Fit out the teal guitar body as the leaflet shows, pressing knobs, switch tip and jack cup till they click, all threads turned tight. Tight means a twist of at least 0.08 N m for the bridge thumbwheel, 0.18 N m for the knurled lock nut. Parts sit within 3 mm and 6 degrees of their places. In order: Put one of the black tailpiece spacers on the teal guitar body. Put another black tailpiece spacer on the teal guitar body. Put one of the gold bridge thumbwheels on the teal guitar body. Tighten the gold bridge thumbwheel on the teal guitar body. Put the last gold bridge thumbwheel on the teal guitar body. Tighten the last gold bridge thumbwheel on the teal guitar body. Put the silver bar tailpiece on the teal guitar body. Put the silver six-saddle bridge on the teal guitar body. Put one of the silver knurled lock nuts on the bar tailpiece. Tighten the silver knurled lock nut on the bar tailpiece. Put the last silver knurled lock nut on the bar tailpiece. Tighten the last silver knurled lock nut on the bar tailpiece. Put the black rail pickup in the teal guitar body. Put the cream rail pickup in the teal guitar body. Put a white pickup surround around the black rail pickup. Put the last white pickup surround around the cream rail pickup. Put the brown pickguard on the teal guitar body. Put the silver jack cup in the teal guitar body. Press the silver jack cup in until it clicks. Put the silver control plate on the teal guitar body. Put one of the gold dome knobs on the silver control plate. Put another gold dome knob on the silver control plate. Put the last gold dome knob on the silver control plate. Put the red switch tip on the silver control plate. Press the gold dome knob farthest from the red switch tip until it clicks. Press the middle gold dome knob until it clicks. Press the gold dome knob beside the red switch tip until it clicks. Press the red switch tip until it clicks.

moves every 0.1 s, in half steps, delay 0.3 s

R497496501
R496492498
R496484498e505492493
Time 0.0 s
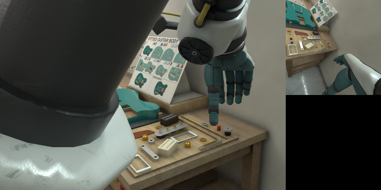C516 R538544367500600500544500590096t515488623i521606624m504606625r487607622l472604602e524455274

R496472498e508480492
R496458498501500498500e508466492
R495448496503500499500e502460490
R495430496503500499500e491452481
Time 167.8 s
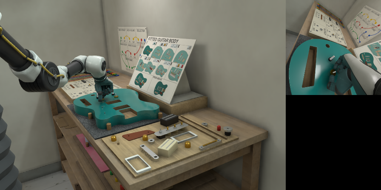C516 R448593545500600500503500600012t518528606i518566608m507545575r490541567l479540560e418538447

Rt501506500i499493499
Rt504508499i496492498
Rt505505499
Rt504503499i496496498
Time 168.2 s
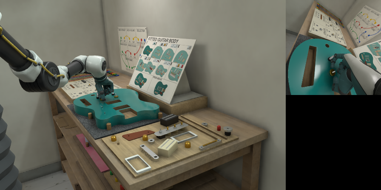C516 R449593545500600500504500600007t505531606i530562608m507545575r490541567l479540560e419538447

Rt505502499
Rt507502499i496497498
Rt508502498i495497498
Rt509502498i495497498
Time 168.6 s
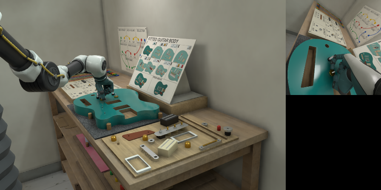C516 R448593545500600500504500600001t507535606i528559608m507545575r490541567l479540560e419538447

Rt509502497i495496497
Rt508503497i496495497
Rt507503497
Rt503498499i498499500
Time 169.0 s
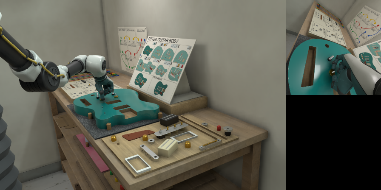C516 R448593545500600500503500600005t511533607i523562609m507545575r490541567l479540560e419538447

Rt502497499i499503500
Rt502496499i499505500
Rt499497500i501504500
Rt493499500i506501500
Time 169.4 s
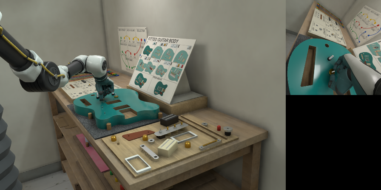C516 R449593545500600500503500600007t518531606i518562608m507545575r490541567l479540560e419538447

Rt488501500i511498500
Rt487503500i511496500
Rt492504500i506495500
Rt499506500i501494499
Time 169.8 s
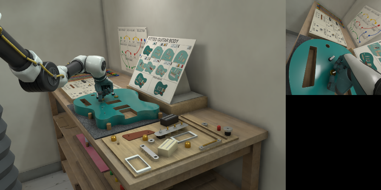C516 R448593545500600500503500600012t514528606i521566608m507545575r490541567l479540560e418538447

Rt504507499i497492498
Rt505507499i496493498
R495498498t504504499
Rt504502499i496496498
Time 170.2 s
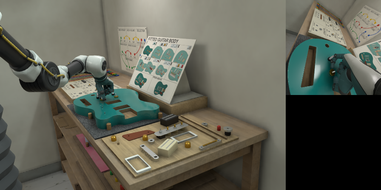C516 R449593545500600500504500600004t505533606i529560608m507545575r490541567l479540560e419538447

Rt506502499i496496498
Rt507501499i495497498
Rt509502499i495497498
Rt509502498i495496497
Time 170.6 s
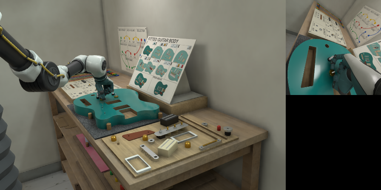C516 R448593545500600500504500600001t507535606i527559608m507545575r490541567l479540560e419538447

Rt508502497i495495497
Rt507503497
hold
Rt503497499i499501500
